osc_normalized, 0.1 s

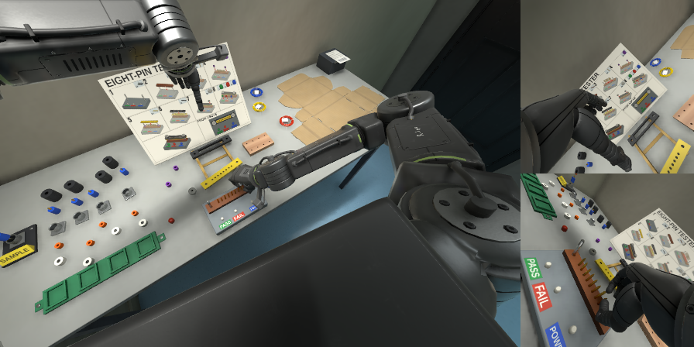R 393 -85 875, 6 5 -100, 80 60 8, 5, tips 15 27 90, 15 53 91, 5 37 62, -8 34 56, -18 33 50. L 567 -47 1120, 0 0 -100, -100 0 0, 81, tips 13 10 103, 18 -89 104, 3 -90 105, -11 -90 102, -24 -88 86. Base. Camera 116 -28 1434, 47 -21 -86, -40 -92 0

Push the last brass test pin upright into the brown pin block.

[0.001, 0.005, -0.026, 0.000, 0.000, 0.000, 0.87, 0.000, 0.000, 0.000, 0.000, 0.000, 0.000, 0.000, 0.000, 0.000, 0.000, 0.000, 0.000, 0.000, 0.000, 0.000, 0.000, 0.000, 0.000, 0.000, 0.000, 0.000, -1.00, 0.000, 0.000, 0.000, 0.000, 0.000, 0.000, 0.000, 0.000, 0.000, 0.000, 0.000, 0.000, 0.000, 0.000, 0.000, 0.000, 0.000, 0.000]
